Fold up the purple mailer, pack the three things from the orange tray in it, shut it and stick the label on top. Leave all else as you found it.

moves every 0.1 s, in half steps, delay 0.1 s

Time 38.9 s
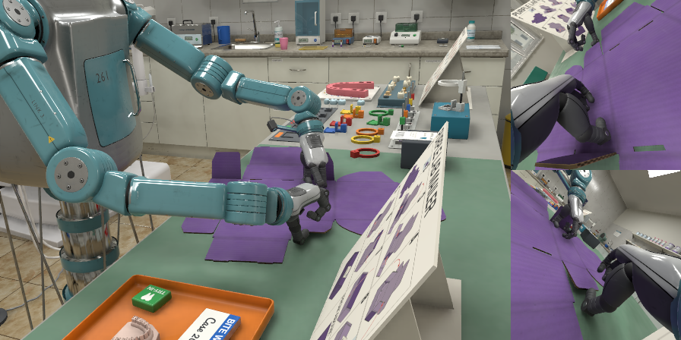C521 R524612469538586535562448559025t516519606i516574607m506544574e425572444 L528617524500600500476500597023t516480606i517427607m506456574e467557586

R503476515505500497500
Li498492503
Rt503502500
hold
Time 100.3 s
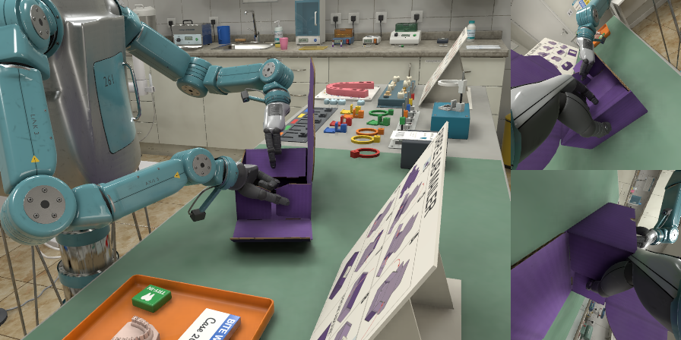C521 R509605488586550493509499600000t516539624i517550625m507545563e416576417 L505601538500600496502504600026t516482624i516427625m506456572e452560607

L500526493536500499500t501478496i501514497m500500497
L501526494533500499500t501482497i500508499m500500497
L498524494529500499500t501488498i500501500m500500497
L498524494523502498500t501493499i499493502m500500497
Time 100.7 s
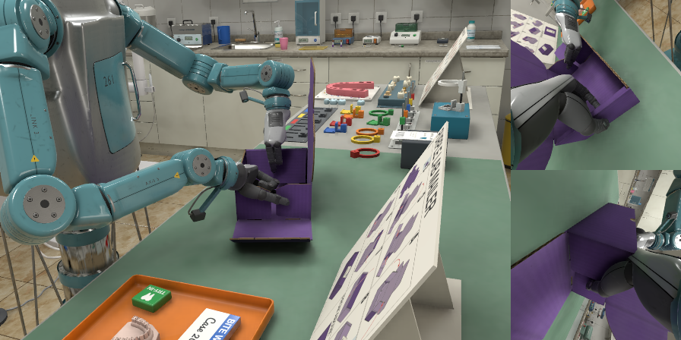C521 R509605487586550493509499600000t516539624i517550625m507545563e416576417 L506606539501598522501478598013t515476624i516439623m507456568e458557602

L499522496519502499500t501495500i499492502m500500497
L499514498t501496499m500500497
L498510501t501492498i500503499m500499498
L498508504t502481495i502516496m500499500
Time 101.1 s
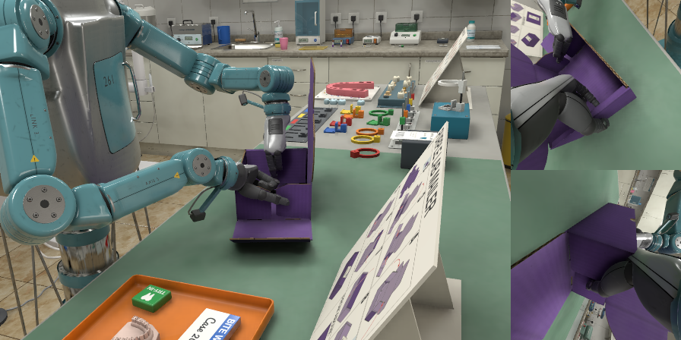C521 R509605487586550493509499600000t516539624i517550625m507545563e416576417 L506608540502595532501468595018t516476623i515430625m507456564e460556598

L499506506498500501500t502476493i503522493
L500506507497500502500t502476493i503523493
L500506507497500502500t503473491i504527491
Lt503473491i504525491m500500499
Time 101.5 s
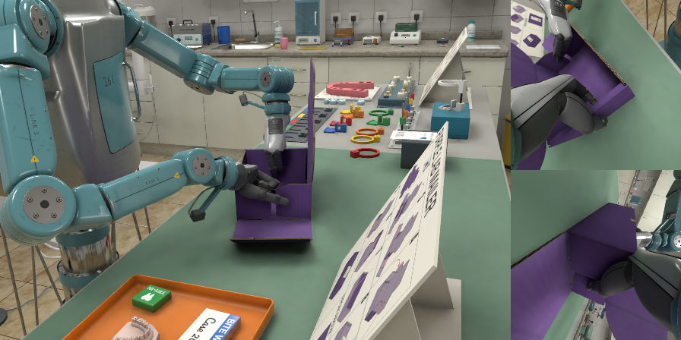C521 R509605487586550493509499600000t516539624i517550625m507545563e416576417 L506609541502595530501470595009t516469623i515436624m507455564e459557600

L500504500498500501500t503472489i504523491
Lt503471488
L499504498t504469486i503515494
L498506501493500500500t504468485i502516493m500500499
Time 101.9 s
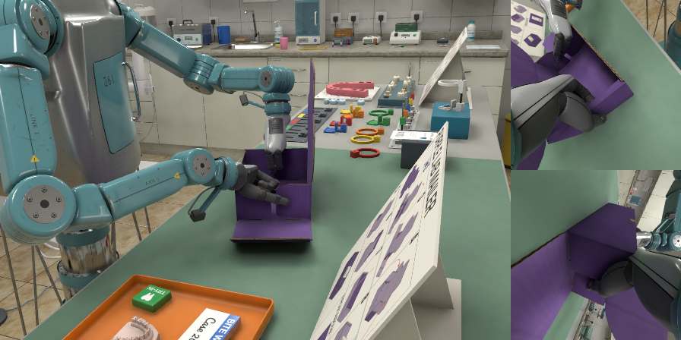C521 R509605487586550493508499600000t516539624i517550625m507545563e416576417 L506609541502595530501470595000t516465623i519447621m507455564e459557600

L498508504488500501500i499518492
Rt503528487i506473486 L496508505491502501500i495517491
Lt505468484
hold
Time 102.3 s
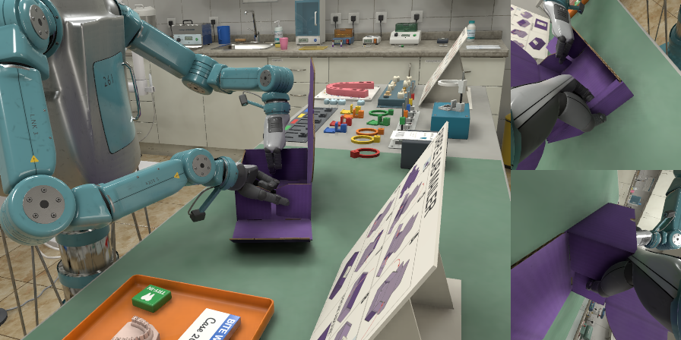C521 R509605487586550493509499600000t516539624i517550625m507545563e416576417 L505608541502597526502474597000t515465623i518447622m506453564e458557602

hold
Lt503483494i500509496m500501500
L502510503496500501500t500501500i500501500m500500501
Li500499500
Lt500501500i501498500
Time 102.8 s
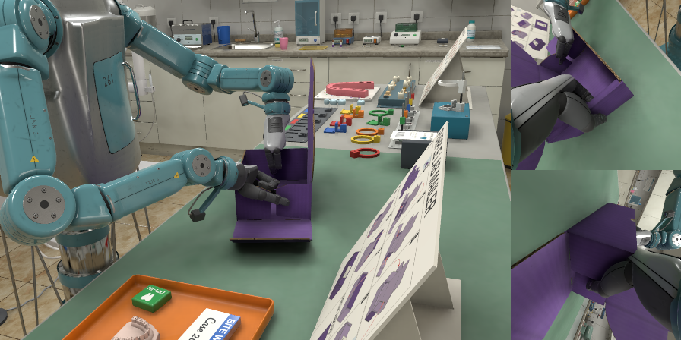C521 R509605487586550493509499600000t515539624i517551625m507545563e416576417 L505609541502597525502475597003t515467623i517446622m506453564e458557602

Lt500501500i501498500
L500502503t500502499i500497500
L499500496t500511500i499487502m500500502
L499494488494500502500t500512501i498484503m500502504
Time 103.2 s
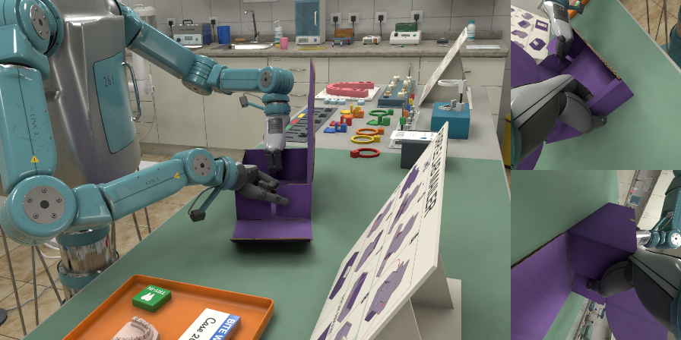C521 R509605487586550493509499600000t515539624i517551625m507545563e416576417 L506609541502597524502475597007t515469623i518443622m506453564e457557602

L500476486490500503500t500509501m500503508
L500460490487500502500t500504501i498494501
L502452496488500501500m500501505
L501452502488500501500t500495500i499501500
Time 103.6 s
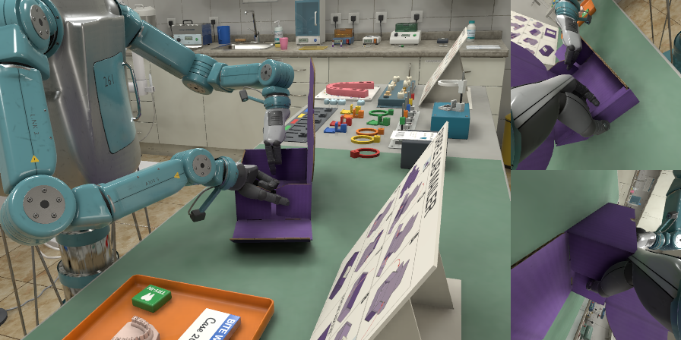C521 R509605487586550493508499600000t515539624i517551625m507545563e416576417 L505603539501598517502483598023t515480624i516428625m506456572e458557602

L500466507478500501500t501493500i500504500
L501486512468502503500t500495500m500500501
L502498516465500503500t500501500i500504500
L502504513467500501500i500504500
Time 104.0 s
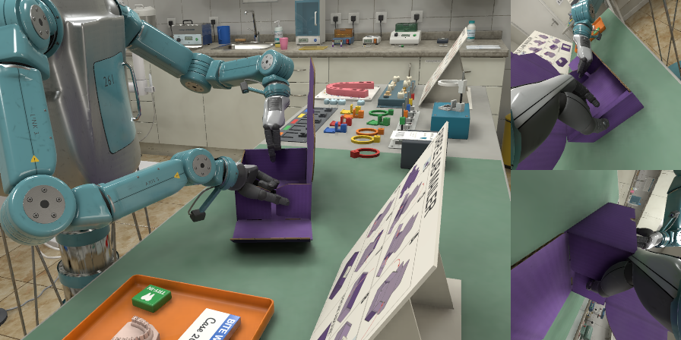C521 R509605487586550493508499600000t515539624i517551625m507545563e416576417 L505597540500600500502500600017t515476624i515431625m506456574e455557607

L502506513470500502500i500504500
L502506513472500502500i500504500
L503506508484500502500i500504500
L501504502i500504500
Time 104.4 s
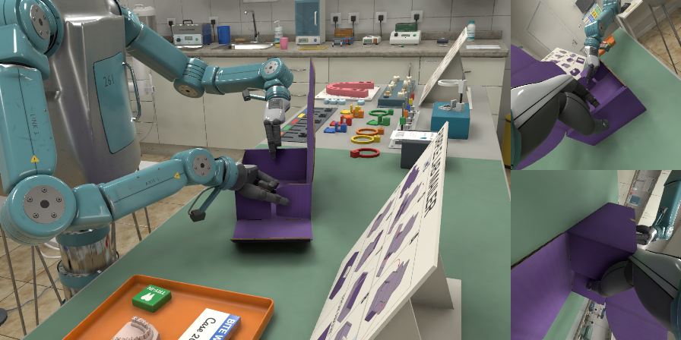C521 R509605487586550493508499600000t515539624i517551625m507545563e416576417 L505598542499598478502522598017t515478624i516436625m506456574e449560611

Li500504500
L500500500500500500500i500505500
Li500505500
Li500505500
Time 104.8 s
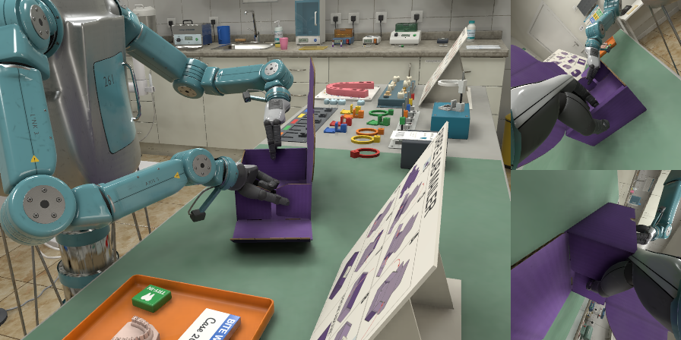C521 R509605487586550493508499600000t515539624i517551625m507545563e416576417 L505598542499597478502522597015t515478624i516441625m506456574e449561611

L500508500i501505500
L501514502i501505500
L501516502t500498500
L501516502t501489498i501509496m500500499
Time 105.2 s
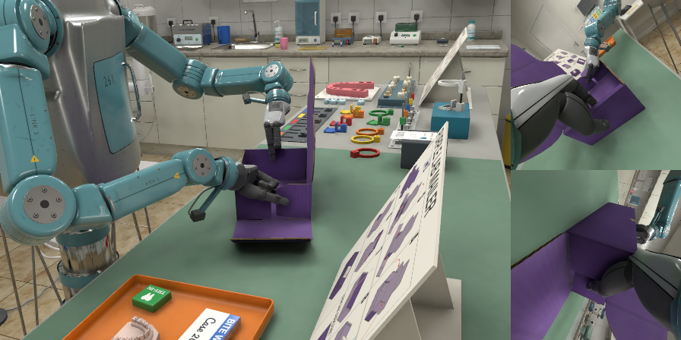C521 R509605487586550493508499600000t515539624i517551625m507545563e416576417 L505600542499597478502522597013t515478624i516445626m506456574e448561610

L501520502t502477494i503520490m500500497
L502524503t503468488i506530482m500500497
L502530506t503472489i506529482m500500497
L499534506t503472489i505530482m500500497
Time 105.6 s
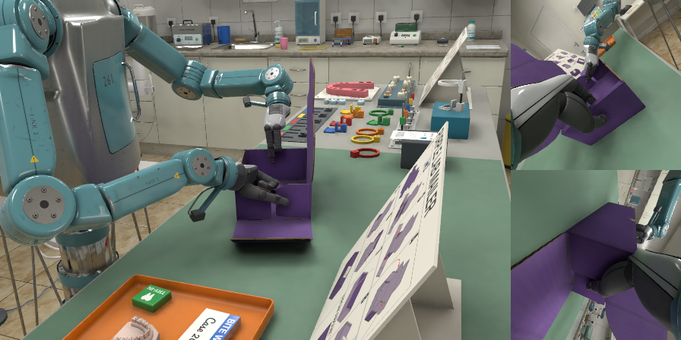C521 R509605487586550493509499600000t515539624i517551625m507545563e416576417 L506601541500597477502523597000t516468622i518450624m506455569e448562610

L499534506m500500497
Lm500500497
Lm500500497
hold
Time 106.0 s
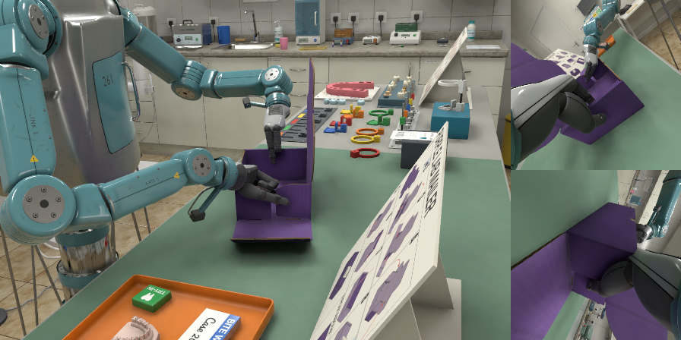C521 R509605487586550493509499600000t515539624i517551625m507545563e416576417 L506602542500597477502523597000t516466622i517449625m506455565e448562610

L500532503t503476490i507530482m500500498
L498534504t503479492i506528484
L498536504501498502500t502481493i505526486
L498538504t502482494i505525487
L498542504t502483495i505524488
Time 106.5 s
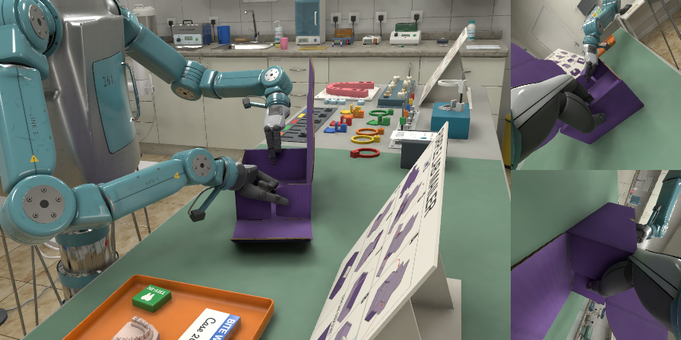C521 R509605487586550493509499600000t515539624i517551625m507545563e416576417 L506602542500597476502524597000t516465621i517448625m506454563e448562610

L498544504t502484495
Lt502484495i505523489
Lt502484495
hold
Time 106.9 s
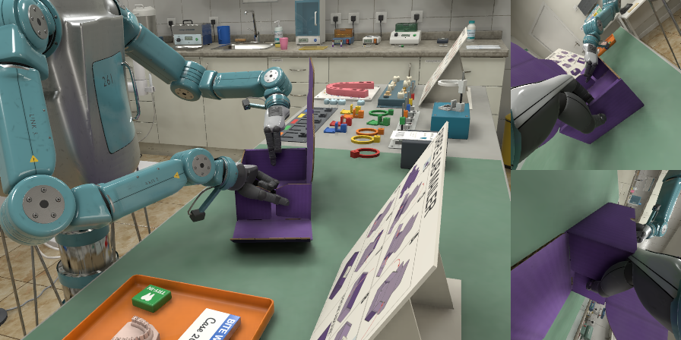C521 R509605487586550493509499600000t515539624i517551625m507545563e416576417 L506603542501597476502524597001t516467622i517449625m506453562e447563610

Li505522489
Li504521489
hold
Lt501488497i503516493
L499540506t500496499i500506498m500500501
Lt500501500i499500500
Lt500501500i500499500m500500501
L497540507t500501500i500498500
Lt500501500i500498500
Lt500501500i499496500m500500502
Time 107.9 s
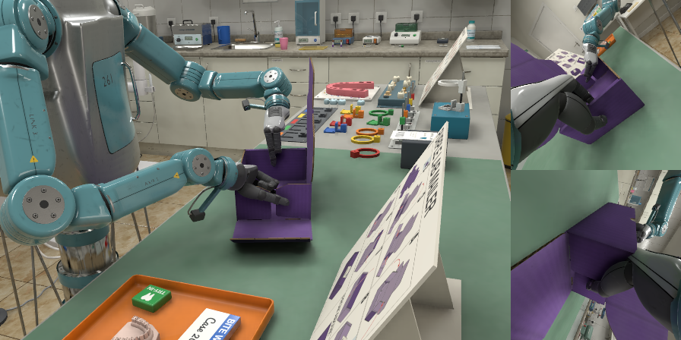C521 R509605487586550493509499600000t515539624i517551625m507545563e416576417 L506603541502597476502524597005t515470623i517447625m506453561e447563610

Lm500500503
hold
Li500499500
Lm500501504
L497538507
L497526507m500501505
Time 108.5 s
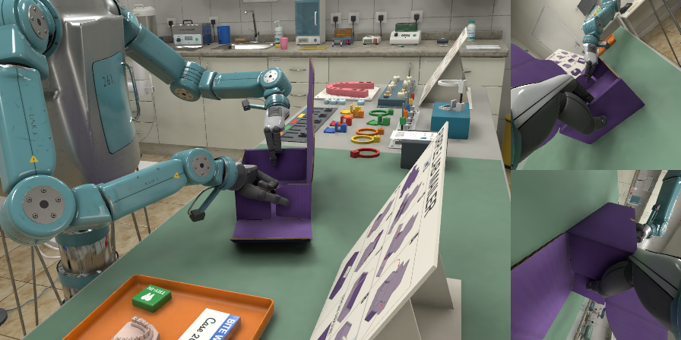C521 R509605487586550493509499600000t515539624i517551625m507545563e416576417 L506603542502597476502524597008t515471623i516444625m507453561e447563610

L497514507
L498502504505500507500t500499500
L497492502505500504500t500497500m499501504
L497492500t500496500
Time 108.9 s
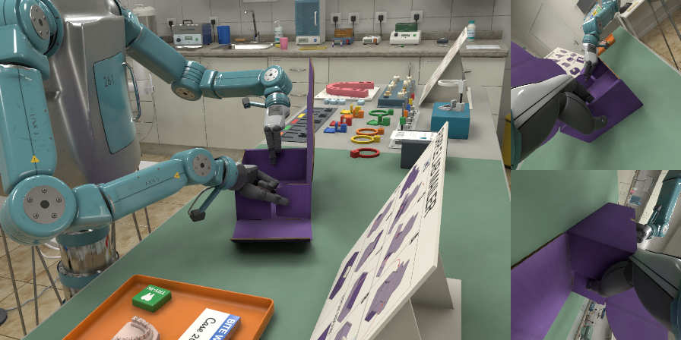C521 R509605487586550493509499600000t515539624i517551625m507545563e416576417 L505602542500598478502522598007t515470623i516443625m507454565e448562610

Lt500496500i500501500m500500499
Lt500497500
hold
Rt503530485i506471484 Lt500504502m500502509
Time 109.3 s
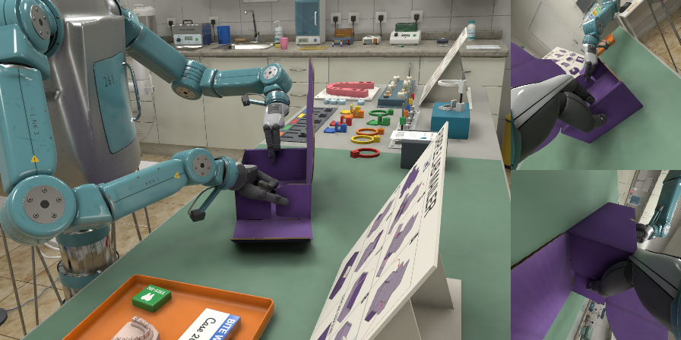C521 R509605487586550493508499600000t515539624i517551625m507545563e416576417 L505601542499598479501521598003t516467623i516443625m506454565e448562611

Rt504531484i507469483 L502504499t500503501
Rt503524489i505476488 L500506500t501491498i502511496m500501506
Rt501508497i502492497 L500506500t502477492i504523490m500500499
R503516498t500499500i500501500 L500510500501500502500t503471488i506529485m500500497
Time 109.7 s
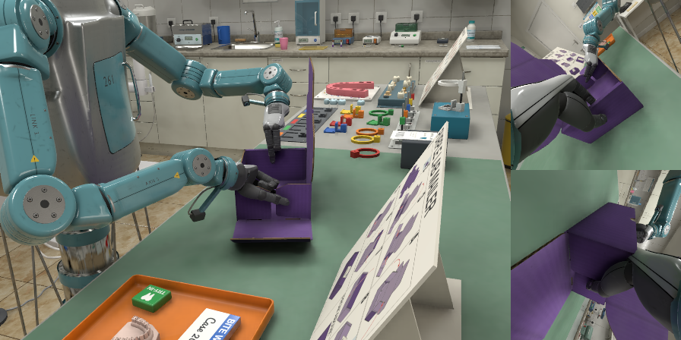C521 R509605487586550493508499600000t516539624i517551625m507545563e416576417 L505601542500598479501521598000t516466623i517445625m507457572e448562611

R503514498t500499500 L500510500m500500497
Rt500498500i499501500 L501512502m500500497
Rt500498500i499501500 Lm500500497
R502506496t500498500i500502500 Li506528485m500500497
